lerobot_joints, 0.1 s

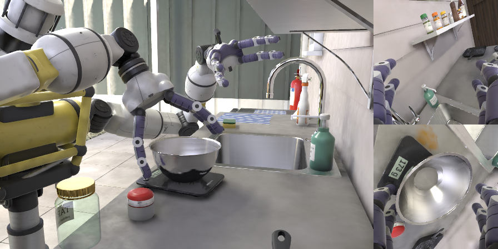R joints 112 9 -78 100 -100 94 -134, 667 113 111, 52 15 -84, 56 68 47, 202, tips 30 -117 235, 29 117 235, -29 116 235, -29 -116 235. L joints 48 68 1 118 -91 56 -106, 710 472 349, 84 -55 -7, -52 -75 -40, 202, tips 29 117 235, 29 -117 234, -29 -117 234, -29 117 234. Torso joints 401. Camera 1205 -643 372, -55 81 -20, 83 56 -1
{"right_j1.pos": 112.0, "right_j2.pos": 8.8, "right_j3.pos": -77.8, "right_j4.pos": 100.1, "right_j5.pos": -99.5, "right_j6.pos": 93.6, "right_j7.pos": -134.4, "right_grip.pos": 100, "right_thumb_x.pos": 29.7, "right_thumb_y.pos": -117.0, "right_thumb_z.pos": 234.5, "right_index_x.pos": 29.5, "right_index_y.pos": 116.7, "right_index_z.pos": 234.6, "right_middle_x.pos": -29.5, "right_middle_y.pos": 116.4, "right_middle_z.pos": 234.6, "right_ring_x.pos": -29.5, "right_ring_y.pos": -116.5, "right_ring_z.pos": 234.5, "left_j1.pos": 48.2, "left_j2.pos": 68.0, "left_j3.pos": 1.3, "left_j4.pos": 118.4, "left_j5.pos": -90.7, "left_j6.pos": 55.6, "left_j7.pos": -105.9, "left_grip.pos": 100, "left_thumb_x.pos": 29.5, "left_thumb_y.pos": 116.9, "left_thumb_z.pos": 234.5, "left_index_x.pos": 29.5, "left_index_y.pos": -116.9, "left_index_z.pos": 234.5, "left_middle_x.pos": -29.5, "left_middle_y.pos": -116.9, "left_middle_z.pos": 234.5, "left_ring_x.pos": -29.5, "left_ring_y.pos": 116.9, "left_ring_z.pos": 234.5, "t1.pos": 400.7}

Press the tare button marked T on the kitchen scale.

{"right_j1.pos": 111.2, "right_j2.pos": 9.0, "right_j3.pos": -78.4, "right_j4.pos": 100.9, "right_j5.pos": -100.3, "right_j6.pos": 92.9, "right_j7.pos": -133.9, "right_grip.pos": 100, "right_thumb_x.pos": 29.0, "right_thumb_y.pos": -116.7, "right_thumb_z.pos": 234.5, "right_index_x.pos": 29.5, "right_index_y.pos": 116.4, "right_index_z.pos": 234.4, "right_middle_x.pos": -29.5, "right_middle_y.pos": 115.8, "right_middle_z.pos": 235.4, "right_ring_x.pos": -29.5, "right_ring_y.pos": -116.8, "right_ring_z.pos": 234.4, "left_j1.pos": 48.2, "left_j2.pos": 67.9, "left_j3.pos": 1.4, "left_j4.pos": 118.3, "left_j5.pos": -90.7, "left_j6.pos": 55.5, "left_j7.pos": -106.0, "left_grip.pos": 100, "left_thumb_x.pos": 29.5, "left_thumb_y.pos": 116.9, "left_thumb_z.pos": 234.5, "left_index_x.pos": 29.5, "left_index_y.pos": -116.9, "left_index_z.pos": 234.5, "left_middle_x.pos": -29.5, "left_middle_y.pos": -116.9, "left_middle_z.pos": 234.5, "left_ring_x.pos": -29.5, "left_ring_y.pos": 116.9, "left_ring_z.pos": 234.5, "t1.pos": 400.8}
